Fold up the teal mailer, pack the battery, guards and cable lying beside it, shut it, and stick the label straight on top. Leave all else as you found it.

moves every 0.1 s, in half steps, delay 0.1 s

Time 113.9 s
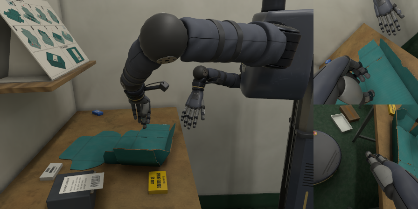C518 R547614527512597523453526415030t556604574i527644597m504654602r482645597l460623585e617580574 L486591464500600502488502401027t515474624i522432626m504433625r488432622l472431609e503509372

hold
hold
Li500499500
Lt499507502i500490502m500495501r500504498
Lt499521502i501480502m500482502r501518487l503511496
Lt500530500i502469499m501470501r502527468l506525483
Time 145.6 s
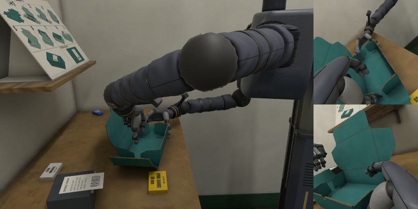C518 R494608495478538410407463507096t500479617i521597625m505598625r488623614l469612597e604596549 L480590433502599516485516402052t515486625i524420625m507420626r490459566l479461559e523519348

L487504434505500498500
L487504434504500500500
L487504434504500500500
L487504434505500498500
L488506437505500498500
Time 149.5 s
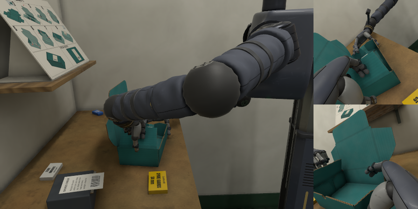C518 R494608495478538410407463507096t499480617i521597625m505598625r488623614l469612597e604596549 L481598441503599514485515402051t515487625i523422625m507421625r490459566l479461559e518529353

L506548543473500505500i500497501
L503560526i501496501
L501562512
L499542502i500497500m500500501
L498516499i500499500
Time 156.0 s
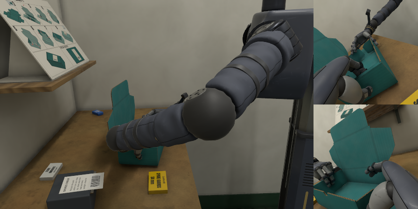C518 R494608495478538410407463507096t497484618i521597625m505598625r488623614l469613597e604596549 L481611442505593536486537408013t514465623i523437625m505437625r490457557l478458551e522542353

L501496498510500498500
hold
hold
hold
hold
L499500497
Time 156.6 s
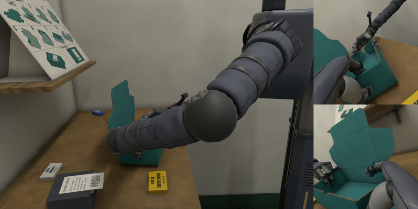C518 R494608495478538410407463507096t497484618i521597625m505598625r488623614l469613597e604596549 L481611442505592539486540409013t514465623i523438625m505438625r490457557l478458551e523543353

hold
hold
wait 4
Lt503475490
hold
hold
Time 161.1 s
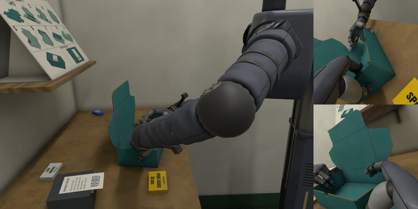C518 R494608495479538410407463506095t493487617i521597625m505598625r488623615l468612597e604596549 L481614441470590532486530405004t513460622i523443624m507441624r490457556l478458551e530540346

Rl501501499 L497506496517500497500
L498504499512500499500t506478491m499514493
L497504501504500500500
hold
hold
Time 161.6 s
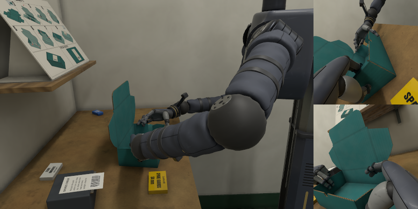C518 R494608495478538410407463506095t493487617i521597625m505598625r488623615l469612597e604596549 L481614440471587540487537408004t513460622i523442624m508440625r490457556l478458551e532543346

L496502503493504488500t506482492i499511495m498512493
L496500505484508477500t505486495i499509496m498510495
L494500504480510473500t505490497i499507497m498509496
L494500504481510471500t505493498m498508497
L494502504481508471500t505494498i499506497
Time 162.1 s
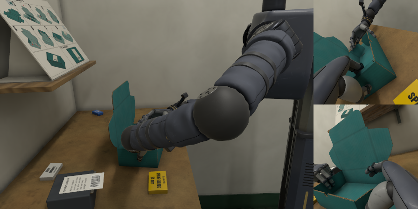C518 R494608495478538410407463506095t493487617i521597625m505598625r488622615l469612597e604596549 L481614441490595529487528405005t514461623i523441624m506440625r490458556l478458551e525539350

L494504504482508474500i499506498m499507497
L496510500486506482500t504494498i499505498m500506497
Rl499500500 L498520499t502494498m500505497
Rl498502498 L498528499i499504498
Rl498503497 L499532497t500492498i500501500m500503499
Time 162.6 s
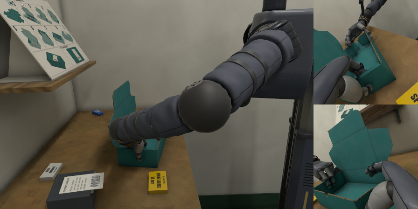C518 R494608495478538410407463506095t493488617i521597625m505598625r487622615l468612597e604596549 L481614441500598522486522403006t516462623i523442624m506441624r490458555l478458551e520539354

L499538497i500502500
Rr497496502l499504497 L499542497
Rt501501501r497495503l500504497 L499548497
Rr498494504l501502498 L499552497
Rr498493504l501498502
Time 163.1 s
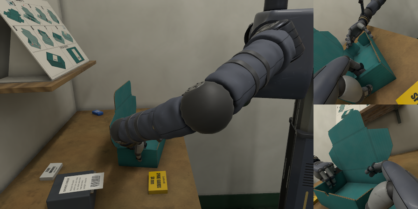C518 R495608495478538410407463507094t493489617i521597625m505598625r486621616l468615594e604596548 L481614441498597523485523404006t516462623i523441625m506441625r490458555l478458551e520540354

L499552497
Rr498494503
hold
Rt500501500
hold
hold
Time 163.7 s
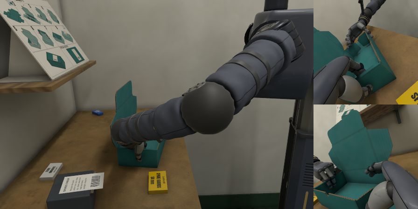C518 R495608495478538410407463507094t493489617i521597625m505598625r487619618l468612597e604596548 L481614441498597523485523404006t516462623i523441624m506441625r490457555l478458551e520540354

Lt500498500i500495502m500500499
Lt499512503i500480504m500490502r500505512l502504504
Lt499530503i500471503m500475503r499499542l503507524
Lt499543500i499466499m498463502r496462566l500490549
Rr498495502 Lt500535498i497474497m498464499r494435561l494450551
R489506504499500497500r498495503 L494508508499502497500t500499499i498505499m498505498r496464534l492456532
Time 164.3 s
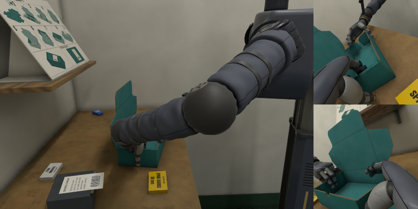C518 R495608495478538410407463507095t493487617i521597625m505598625r487617618l468613596e604596549 L480615439497597525487524404089t515502626i523394624m505404627r488446617l478449602e521540353

Rr498495503l501498501 Lt500478499i498535502m499522498r499482506l495478507
Lt500477499i499541502m500521499r501490499l499499499
Rt498503500l501497502 Lt500487498i499536497m500519497r500481503l500501500
R500506496 L505504498i499536494m500522496r500475504l500499500
L504504497i499536494m500524495r500472504
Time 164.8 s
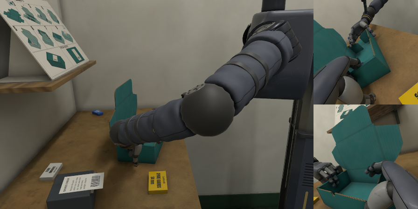C518 R494608496477538411408463507095t494488617i521597625m505598625r488616619l468612597e604596549 L478614441496597525489525404053t515480624i522412625m504412628r488447618l473426609e522540353

R499506497l500499501 Li498538493m500527494r500469504
Rl500497502 Li498540492m500530492r500466504l499498500
Rl501496503 Li498542491m500532491r501463504
Lm500534490r501460504
Lm500535488r501458504l499497500
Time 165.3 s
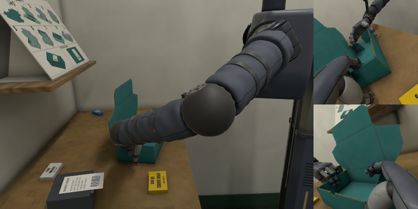C518 R494608495477538411408463508095t495488617i521597625m505598625r488616619l469611598e605596548 L478614441496596526491526404049t515479624i523415625m505414628r488447618l473427609e522540352

Lm500537487r502458504
R500506500 Li497541490m500539485r502457503
R499506502 L507506499m500541484l499496500
Lr502457503
Lr503456503l499495500
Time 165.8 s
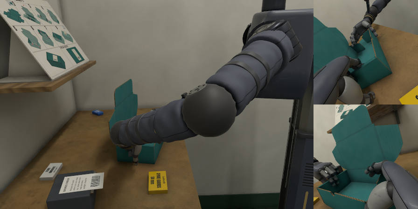C518 R494608495477538410408463508095t495488617i521597625m505598625r488616620l469611598e605596548 L478613441496596527491526404047t515479624i523417625m508416628r489448618l473427609e522540352

hold
Lm497539484l498494500
Ll498493500
hold
Ll499492499
L506508496
Ll499491499
hold
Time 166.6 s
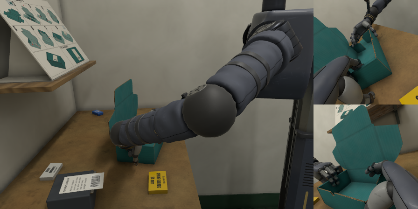C518 R494608495477538410408463508095t495488617i521597625m505598625r488615620l469610598e605596548 L478613441496596527491527404047t515479624i522417625m504416628r489448618l472427609e522540352

Ll500491500
Ll500490500
Li498540490r503455503
Ll500489499
hold
Ll500489499
Li497540489l500488499
hold
hold
Lr504456502l501487499
hold
Lr505456502
hold
Ll501486499
hold
Lr506457502
hold
hold
Ll501485498
Lr507457502
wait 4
Lr508457502l501484498
hold
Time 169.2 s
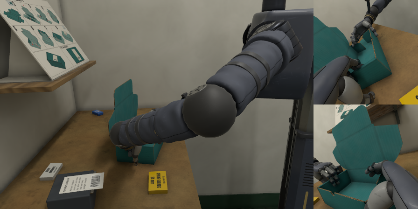C518 R494608495477538410408463508095t496488617i521597625m505598625r488615620l469610598e605596548 L478613441496596527492527404048t515479624i520417625m503415628r489448619l471427609e522540352

Li500540489
Lr507457502l501485498
Ll501485498
Lr506458502l501484498
Lr504454501
Lr503454502l501484498
Lr502454502
Lr502457503l500484498
hold
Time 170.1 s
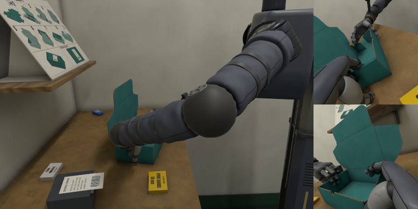C518 R494608495477538410408463507095t496488617i521597625m505598625r488615620l469610599e605596549 L478613441496596527492527404047t515479624i521417625m503415628r490448618l471426610e522540352

Lr501457503l500485498
Lr500457503l499485498
hold
Lr499457503
Lr498457503
hold
Lr497457504l499485497
hold
Lr496457504
Lr495457504
hold
Lr494457503l501486499
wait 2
Lr494458503l501485499
hold
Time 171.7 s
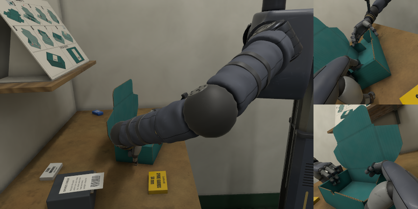C518 R494608495477538410408463507095t496488617i521597625m505598625r488615620l469610599e605596549 L478613440495596527492527404047t515479624i520417625m502415628r489448619l468426609e523540352

Lr493458503
hold
Lr494458503l501485498
Lr494458503
hold
Lr495458503
Ll502484498
Lr496458503
Li501509500m502511497r499486502l502499500
Lt500504501i501505501m502509498
Lt500514502i502495502m502502499r500499496l503504499
Lt500524501i502488501m502490499r501510479l507523489
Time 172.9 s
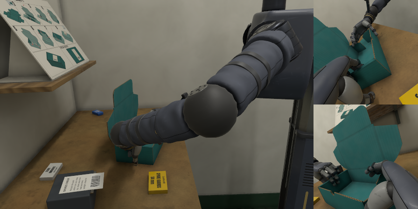C518 R494608495477538410408463507095t495488617i521597625m505598625r488615620l469610599e604596549 L478613440495596526490526404052t515481625i521414626m503414628r488449617l470427609e522540352

Lt501527498i503482498m502482498r502512460l508533472
Rl499503498 Lt501520497m502481498r501508460l507528459
Rl498505496 Li501492498l502510465
R498506499l498506495 Lm501496499r500498489l501501482
Li500499500r500499496l500499492
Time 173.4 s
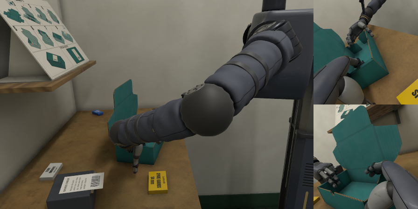C518 R494608495478538410407463507094t495488617i521597625m505598625r488615620l468613596e604596549 L479614440497597524486523404096t516512623i524394624m506394626r490461569l479461564e521540353

Rl499504497 Lr500499497l500500496
Ll500500498
L500494500t500496501i500505501m500505500l500500499
L500482500
L500472500t499496501i500506501m500505500
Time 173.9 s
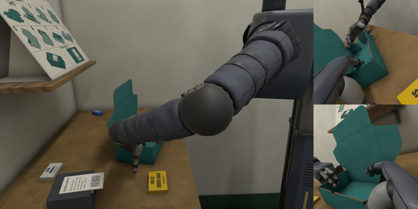C518 R494608495478538410407463507094t495488617i521597625m505598625r488615620l467617593e604596549 L479613440497597524486523404096t516510624i524397625m506397625r490460566l478461560e521539353

L501468498t499494500i500506500m500505500
L501476498t500494500m500505500
L498488499t500495500i500504500m500505500
Lt500495500i500505500m500505500
Lt500494500i500505500m500505500
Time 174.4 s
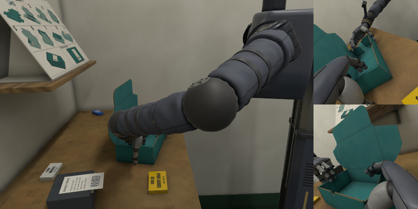C518 R494608495478538410407463507094t495488617i521597625m505598625r488615620l467617593e604596549 L480607440497597524486523404082t515502624i524405625m506404625r490460566l478461560e522537351

Li500505500m500505500
Lt500495500i500505500m500505500
Lt500495500i500505500m500505500
Lt500495500i500505500m500505500
Lt500495500i500505500m500505500
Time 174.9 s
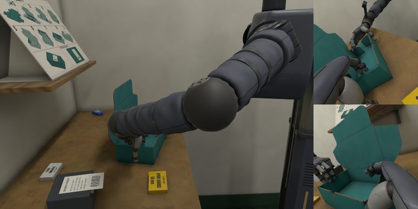C518 R494608495478538410407463507094t495488617i521597625m505598625r488615620l467617593e604596549 L480607440497597524486523404066t515494624i524414625m506412625r490460566l478461560e522537351

Lt500495500i500505500m500505500
Lt500495500i500499500m500501500
Lt500496500i500499500m500499500
Lt500496500
Lt500496500
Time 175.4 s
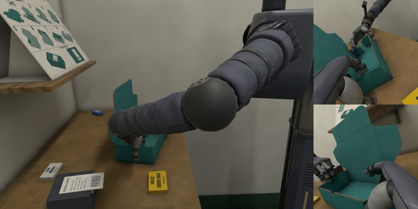C518 R494608495478538410407463507094t495488617i521597625m505598625r488615620l467617593e604596549 L480607440497597524486523404057t515486624i524415625m506414625r490460566l478461560e522537351

Lt500496500
Lt500497500
Lt500497500
Lt500497500
Lt500497500
Lt500497500
hold
Lt500498500
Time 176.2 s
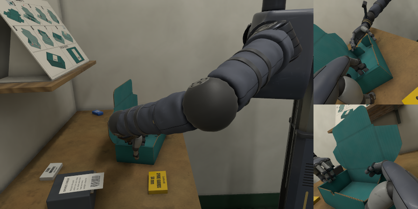C518 R494608495478538410407463507094t495488617i521597625m505598625r488615620l467617593e604596549 L480607440497597524486523404049t516478624i524415625m506414625r490460566l478461560e522537351

Lt500498500
Lt500498500
Lt499498500
Lt499498500
Lt500498500
Lt500497500
hold
Lt500498500
Lt500498500
Lt500498500
Lt500498500
Lt500498500
